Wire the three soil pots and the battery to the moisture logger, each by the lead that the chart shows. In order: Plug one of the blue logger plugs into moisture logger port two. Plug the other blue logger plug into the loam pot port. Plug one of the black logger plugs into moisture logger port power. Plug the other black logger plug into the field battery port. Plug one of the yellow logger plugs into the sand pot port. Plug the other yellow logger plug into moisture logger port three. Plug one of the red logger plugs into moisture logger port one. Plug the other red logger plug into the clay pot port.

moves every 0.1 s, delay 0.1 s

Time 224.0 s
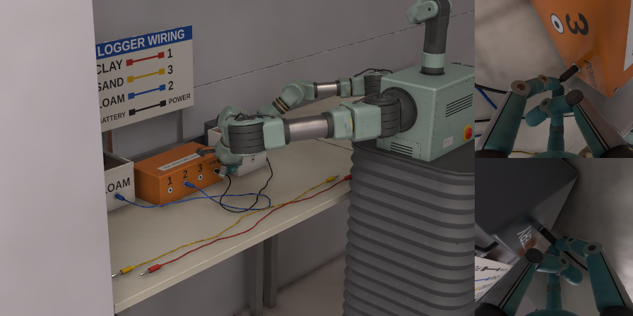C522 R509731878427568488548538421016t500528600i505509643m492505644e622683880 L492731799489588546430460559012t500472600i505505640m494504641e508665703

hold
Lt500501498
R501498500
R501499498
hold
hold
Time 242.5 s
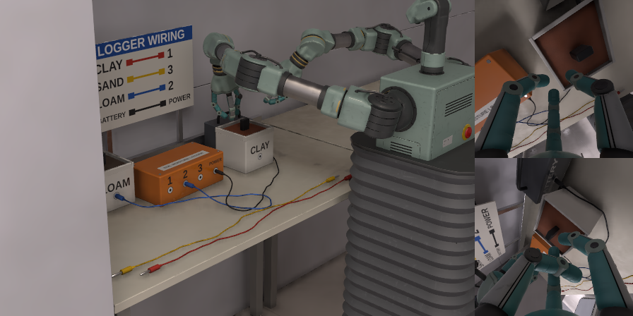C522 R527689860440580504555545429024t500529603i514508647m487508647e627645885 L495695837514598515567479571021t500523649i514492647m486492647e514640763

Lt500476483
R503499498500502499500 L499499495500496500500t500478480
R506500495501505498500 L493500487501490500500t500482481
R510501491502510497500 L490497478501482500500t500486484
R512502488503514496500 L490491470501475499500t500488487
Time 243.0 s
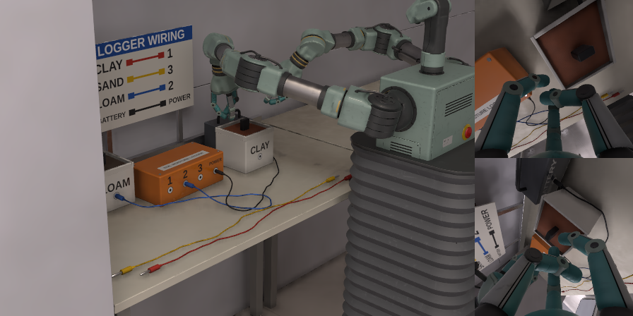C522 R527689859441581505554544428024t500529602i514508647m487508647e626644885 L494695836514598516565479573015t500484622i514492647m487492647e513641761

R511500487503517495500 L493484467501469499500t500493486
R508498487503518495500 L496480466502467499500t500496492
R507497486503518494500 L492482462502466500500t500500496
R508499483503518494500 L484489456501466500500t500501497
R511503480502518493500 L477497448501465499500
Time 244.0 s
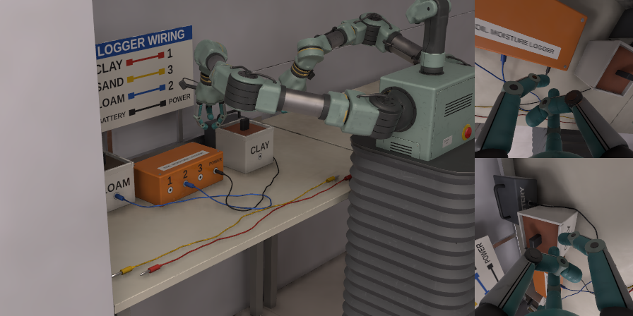C522 R536693846465587534522543412024t500528603i514508647m487508647e611632870 L478692800495597525481475595023t500473599i514492647m487492647e507642719

R517515478500518493500 L478512435501466501500
R517515478499518493500 L479513435501465501500t500499501
R517515478499518493500 L480514435501466501500
R517516478499518494500 L480515435501466501500t500499502
R518516479498518493500 L481515435501466501500t500500502
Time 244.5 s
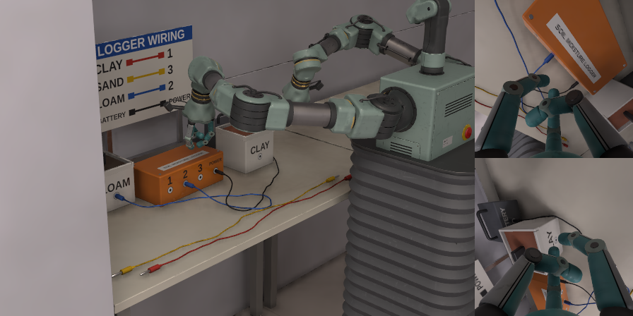C522 R543700837483590541502542409024t500529602i514508647m487508647e603633861 L468697773482596521439472574023t500472600i514492647m487492647e511648698

R517517479498518494500 L481515435501465501500t500500502
R517516480497518494500 L482516435500465501500
R517517480497518494500 L482517435500466501500
R517517480497519494500 L482517435500466501500
R516517480497519494500 L482517435500466502500
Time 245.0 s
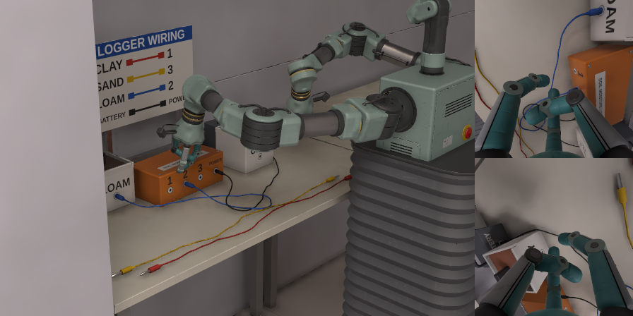C522 R550707828502592540482540410024t500529602i514508647m487508647e597638855 L459705745473596511411471536023t500472602i514492647m487492647e517654682

R516517480497518494500 L482517435500465502500
R516518481496518495500 L483519436499466502500
R517518481496518495500 L483519436499466502500
R516519482495518496500 L483520436499466502500
R516519482495518495500 L483520436499465502500
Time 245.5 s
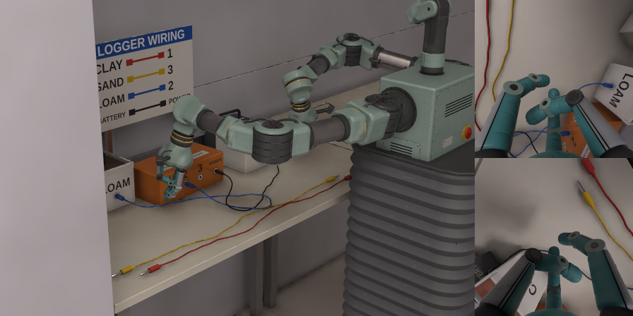C522 R557715820519593533462538416024t500528603i514508647m487508647e593646852 L451713718469595497406469489023t500472602i514492647m487492647e523659673

R515519482495518496500 L483521436499465502500
R515520482495518496500 L482522437499466502500
R516521483495518496500 L482523437499466502500
R515522485495517497500 L483523442499471501500
R513521487496514498500 L485521449499480501500
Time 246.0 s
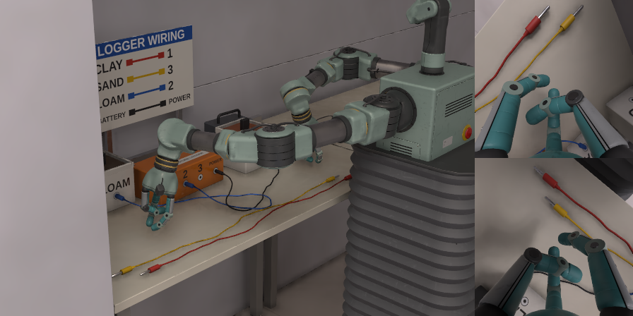C522 R563724812532593519443535426024t500529603i514508647m487508647e592658852 L443723691473594481423467446023t500472602i514492647m487492647e524661672

R510519489497509499500e500519501 L489518461499490501500e490501514
R508515492e500520498 L492515472499496501500
R506510495e500514498 L495510482
Re499510497
L500501497
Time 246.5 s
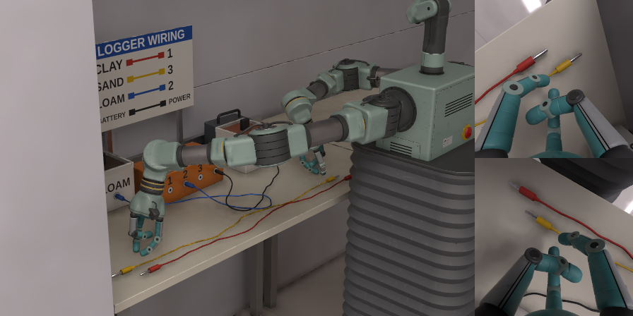C522 R567731807536593511435534432024t500529602i514508647m487508647e592668853 L438731674476594476434466433023t500472602i514492647m487492647e521661676

hold
hold
hold
R502499500
hold
L503497501
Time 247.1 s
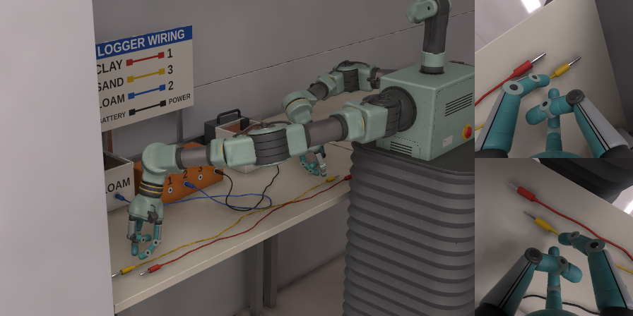C522 R567732807536593511435534432024t500529602i514508647m487508647e593668853 L437732673476594476434466433023t500472602i514492647m487492647e521661677

R502500501
hold
L502497501
hold
hold
R506501503500499500500 L498501498
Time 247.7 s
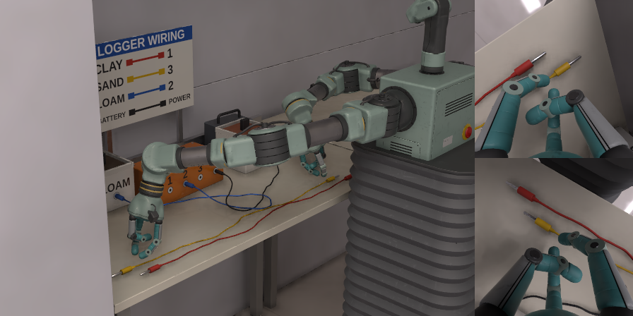C522 R567732807536593511435534432024t500529602i514508647m487508647e593669853 L438732674476594476434466433023t500472602i514492647m487492647e521661676

R511504507500498500500 L494505495
R514510508500497500500 L493511494501501500500
R513514507500497500500 L494514495
R510517503 L498515498
R507516501 L500514499
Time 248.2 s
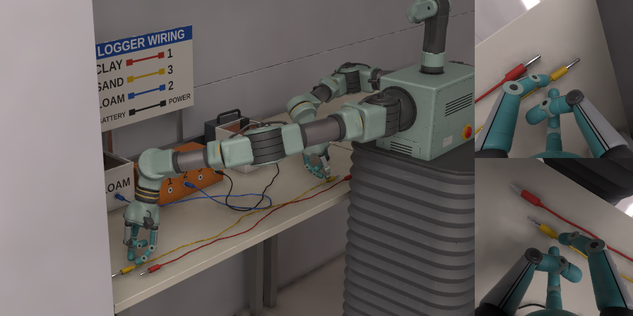C522 R571736810536593512437534430024t500528603i514508647m487508647e595670856 L435736672476594477433467433023t500472602i514492647m487492647e518663680

R505513499500499500500 L502511500
R504509499 L502508500
R503505499
Rm496504502 Lm499499500
Rm493507504 Li501498501
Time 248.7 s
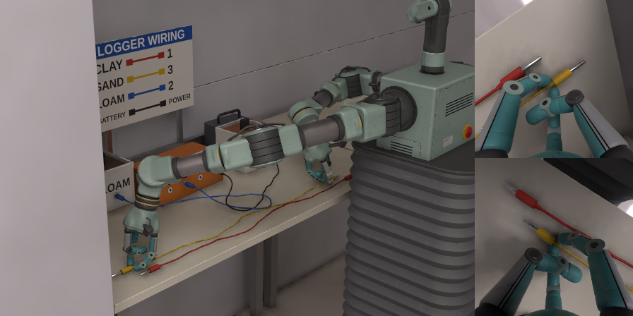C522 R572740810535593513438534429021t500528603i513508646m490505645e595674856 L435740672476594477433466433022t500472602i513494646m487493646e517665682

Ri500500501m490511505 Li501497501m498497501
Rm489513505 Li502495502m498496502
Ri501500502m489514505 Li503494502m498495502
R501503500i502500502m490515505 Li486506493m513506493
Ri503501502m491516505 Lt500500498i486507492m514507492
Li488506493m512506493
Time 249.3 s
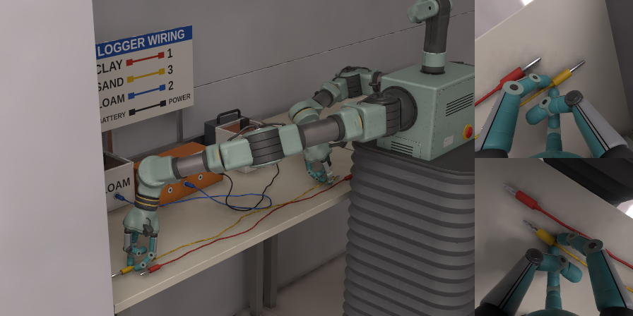C522 R572740809536593513438534430021t500528603i512507647m488506645e595674856 L435740672476594477433466433020t500472602i511493645m489493645e517665682

Li491502495m509502495
Li492500496m509500496
Lt500500501
hold
Lt500500502m508500496
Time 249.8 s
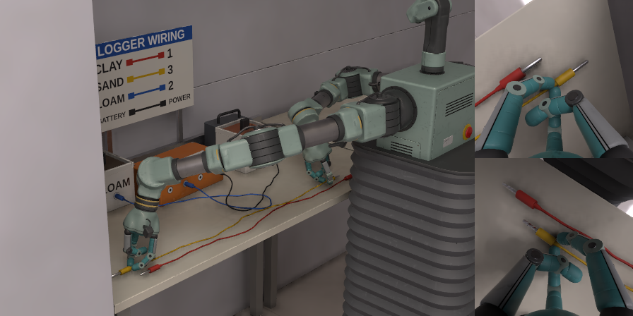C522 R572740810536592513438534430021t500529602i513506647m489507644e595674856 L435740672476594477433466433014t500472601i508497643m492497643e517665682

hold
hold
hold
Ri491496497m508495498
Rt500499497i486493492m511492493
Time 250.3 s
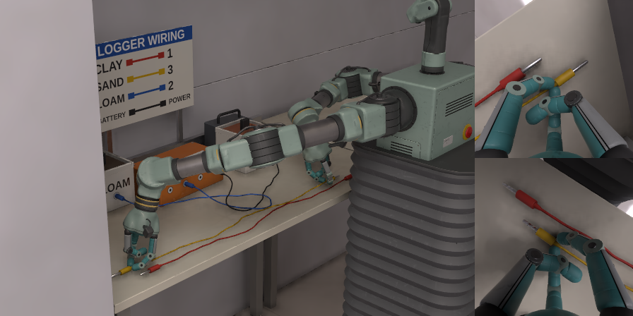C522 R572740810536592513438534430021t500528603i513506647m489507644e595674856 L435740672476594477433466433015t500472603i508497643m491497643e517665682

Ri487495493m510493494
Ri492500496m507497496
Ri493503498
Ri494504498m508498496
Rt500500501i494503499m508497496
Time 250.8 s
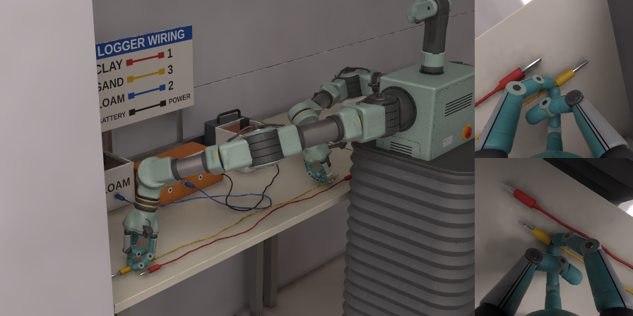C522 R572741809536592513438534429014t500527600i509501644m492502643e595674856 L434740672476594477433466433015t500472603i508497643m491497643e517665682

Ri494503499
Rt500501502i495503499
Rt500501502m508496496
hold
hold
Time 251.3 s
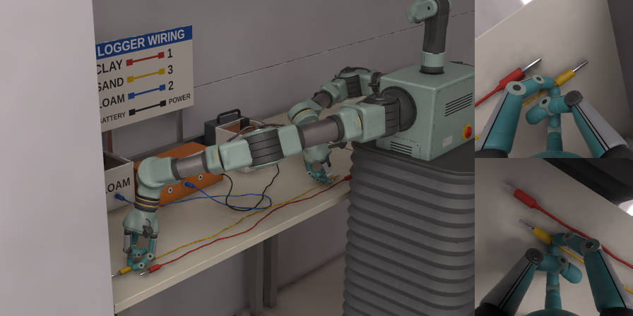C522 R572741809536592513438534429015t500528602i510501645m492502643e595674856 L434740672476594477433466433015t500472603i508497643m491497643e517665682

hold
R501496501 L503493502
R501492501 L503488503
R500487503500499500500 L504479508500502500500
R499482504501497501500t500499499i493500497 L506471514500504500500
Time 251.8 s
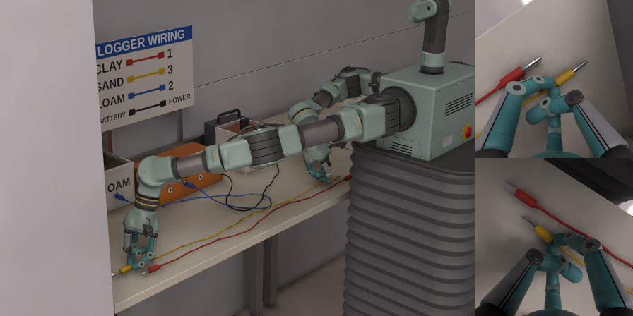C522 R572740810536592513438534430014t500529602i510503645m494500642e595674856 L435739672476594477433466433015t500472603i508497643m491497643e517664682

R498477506502494502500i493498497m507497496 L509461525499510500500
R497473508502491503500m508497495 L512455534499514500500
R495466511503488505500t500500501 L514452541500518500500
R494461514504485506500 L515452545500519500500
R493457517504482506500t500500498m508498496 L515454548500520500500
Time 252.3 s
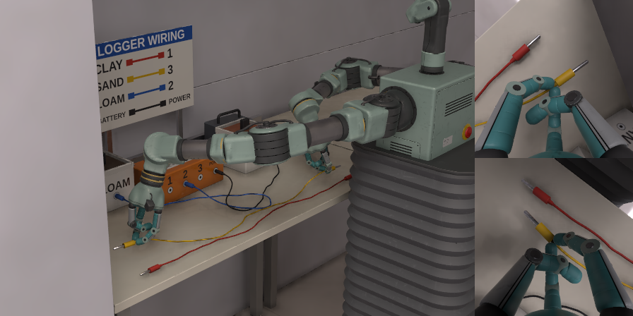C522 R570731812532593518443534425013t500528602i510502645m494498642e595665857 L437725682473594480425466444015t500472603i508497643m491497643e521660675

R492456518504481506500 L515457550500520500500
R491457520504481507500 L516459551500520500500
R491457521504481508500 L516461553500520500500
R491458523503481508500 L517463554500520500500
R491459524503481508500 L517465555500520500500
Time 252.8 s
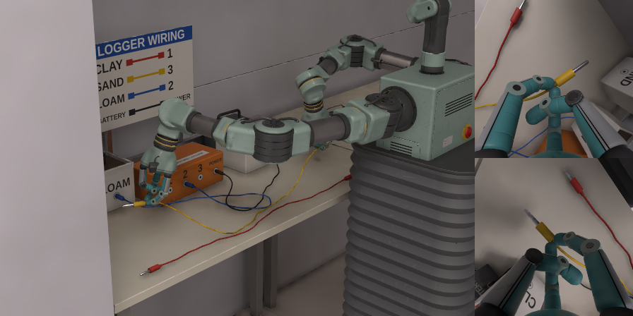C522 R566714820516594529461533414013t500528600i510502645m495498642e598646859 L443708703468594488412466467015t500472603i508497643m491497643e523657674

R490460526502481508500 L517467556500520500500
R489462527502481508500 L517469557500520500500e489486519
R488463529501481508500 L517472559500520500500e488484522
R487466530501482508500 L518476558500520500500
R488471529501483507500 L517480553500518500500
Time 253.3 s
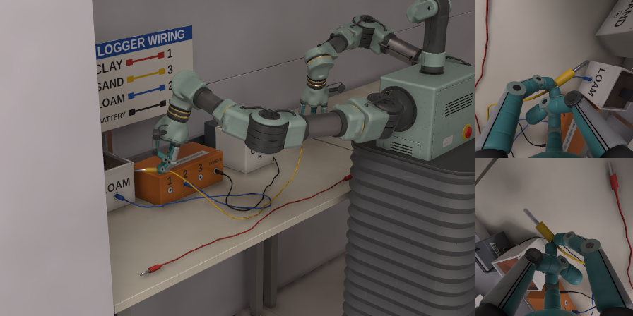C522 R560698831496594534482533407013t500528600i510502645m495498642e607632865 L449695727466594498406465494015t500472603i508497643m491497643e519652680

R489478527501486506500 L515485546500516500500
R492485521500489505500 L511489535500512500500
R494490516500492504500 L508493526500508500500
R497494509500495503500 L505496515501505500500
hold
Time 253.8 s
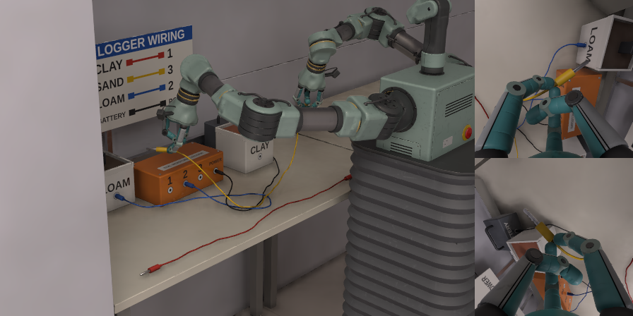C522 R555690842482593532498532405014t500528600i510502645m495498642e616628872 L454689746466594504407466514015t500472603i508497643m491497643e515648687

hold
hold
hold
hold
B500502500
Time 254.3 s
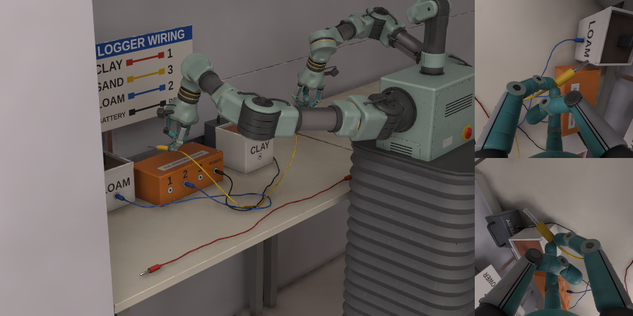C522 R554689843480593532500532405013t500528600i510502645m494498642e617628873 L454689747466594506408465516015t500472603i508497643m491497643e515648688

B500507500
B500515500
B500524500
B500533499
B500540499
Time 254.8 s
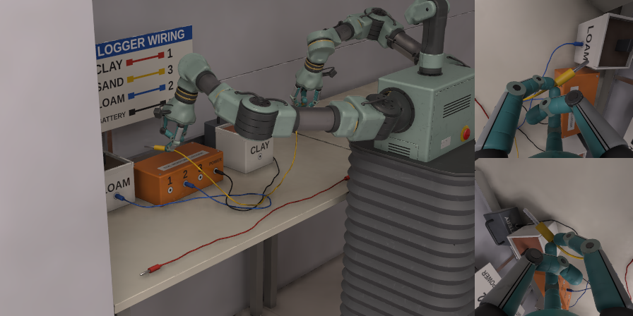C522 R552689840480593532500532405014t500528600i510502645m494498642e613628869 L451688744466594506408465516015t500472603i508497643m491497643e511648684

B500547499
B500552500
B500557499
L502498500 B500560499
B500562499
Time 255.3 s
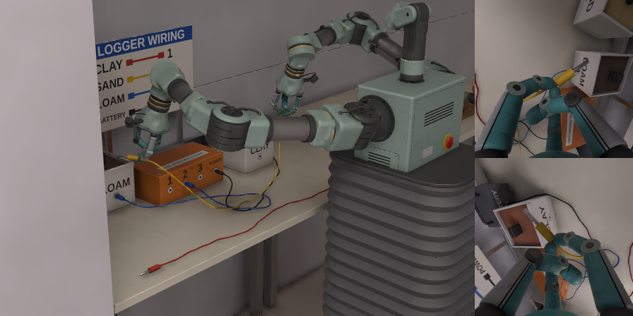C522 R534689822480593532499532405013t500528600i510502645m494498642e596628851 L434689727466594506408465516015t500472603i508497643m491497643e494648667

B500563499
B500563499
B500562499
B500559500
B500556500
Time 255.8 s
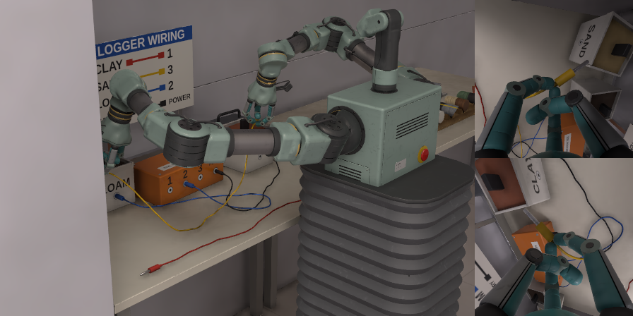C522 R512689799480593532499533405014t500528600i510502645m494498642e575628829 L412689704466594506408465516015t500472603i508497643m491497643e472648644

B501551499
B501545499
B500538499
B500530500
B500522500
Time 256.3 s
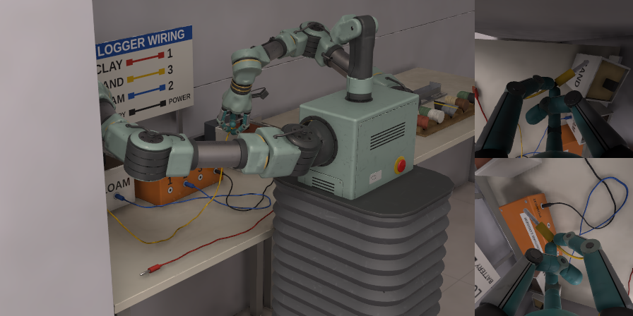C522 R495689781481593532499533405013t500528600i510502645m494498642e558628811 L394689687466594507408466516015t500472603i508497643m491497643e454648627

R503498501 B500514500
hold
hold
hold
hold
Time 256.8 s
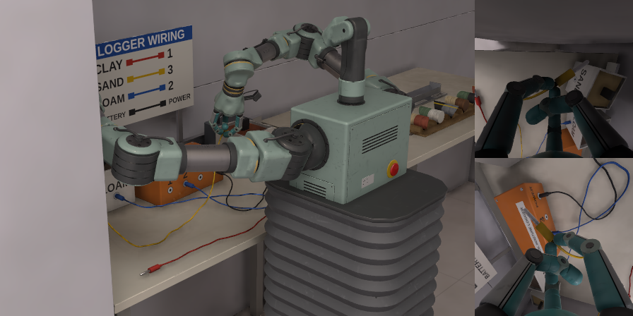C522 R490689777481593532499532405014t500528600i510502645m494498642e554628807 L390689683466594506408465517015t500472603i508497643m491497643e449648622

hold
hold
hold
hold
hold
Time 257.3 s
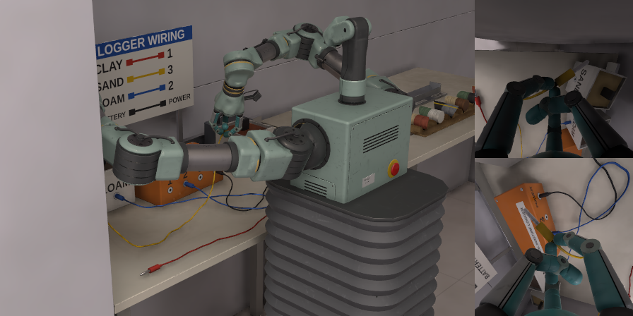C522 R490689777481593532499533405013t500528600i510502645m494498642e553628806 L390689682466594506408466517015t500472603i508497643m491497643e450648622

hold
hold
hold
R502500500500499500500 L502500500500501500500
R505507501500495502500 L502507503500505500500
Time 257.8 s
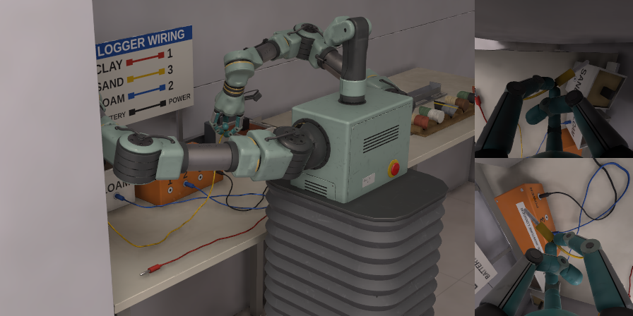C522 R491689777480593532499532405014t500528600i510502645m494498642e553628806 L390689683466594506408465517015t500472603i508497643m491497643e450648622

R509517503499489505500 L502516507500511500500
R512529505498483508500 L502528511500519501500
R512538505497478509500 L501537514500525501500
R511543505497475510500 L500543515500528501500
R509545504496474510500 L498545516501529500500
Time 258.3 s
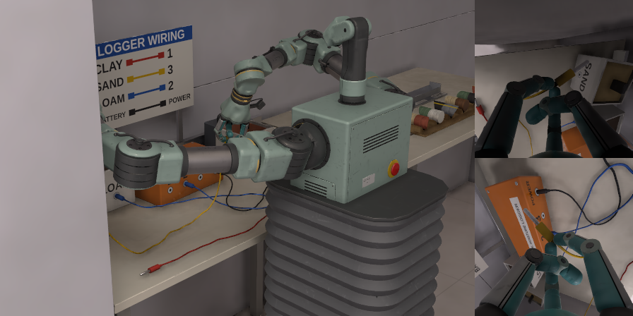C522 R493697778469591527512531406013t500528600i510502645m494498642e559636814 L390697686467594512412465533015t500472603i508497643m491497643e450651622

R507545504495474510500 L496544516501529500500
R505546504495474510500 L495543518501529501500
R502546504494474510500 L494542520501529501500
R499545505493474510500 L493541521501528501500
R495539505493477508500e531542510 L492536519501524501500
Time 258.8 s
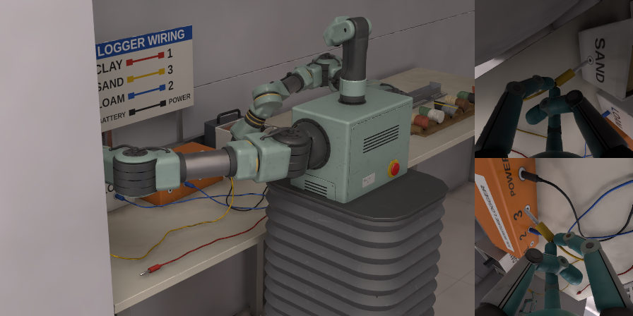C522 R494716779451587505542529414014t500528600i510502645m494498642e573658825 L388716694475594525433465566015t500472603i508497643m491497643e448657624

R493532505494481507500 L492531517500518501500
R492523503497488504500 L494523513500512501500
R493516501 L496516510500508500500
R495509500 L498508505
hold
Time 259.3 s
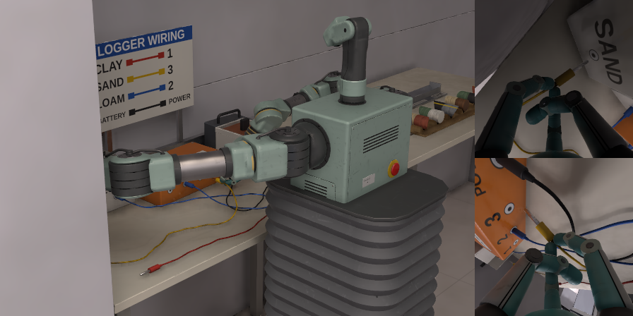C522 R491730781445582486560528425013t500528600i510502645m494498642e581671827 L384729701482594530452465580015t500472603i508497643m491497643e444662632

hold
L502498500500500501500
hold
L502498500
hold
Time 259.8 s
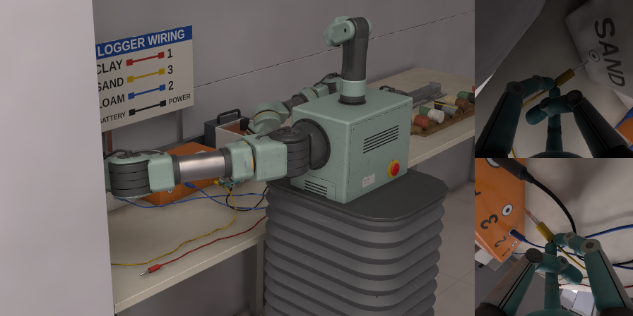C522 R490731780445582486560528425014t500528600i510502645m494498642e581672827 L384731701482593531454464581015t500472603i508497643m491497643e444663633

R501498500500498501500
R500498501501496502500
R499499502502493503500
R498499502503491504500
R498499503503489504500
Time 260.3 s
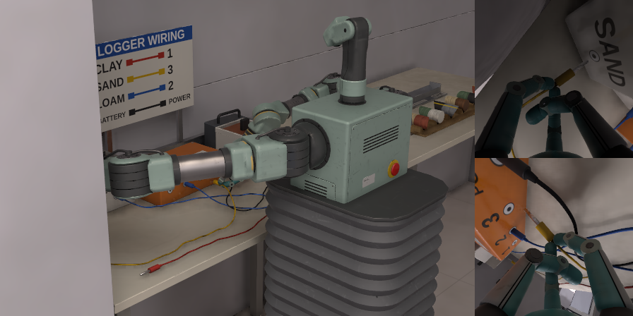C522 R490731781444581485562529427013t500528600i510502645m494498642e582672827 L384731701482593531454464581015t500472603i508497643m491497643e444663633

R497499503504488505500
R498499503503488505500
R498499503503490504500
R499499503502492504500
R499498502502494503500
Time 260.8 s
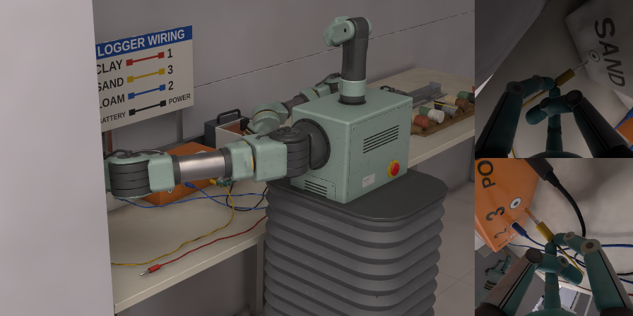C522 R488731782442579480571537440014t500528600i510502645m494498642e583672827 L384731701482593531454464581015t500472603i508497643m491497643e444663633

R500499501501496502500
hold
hold
hold
hold
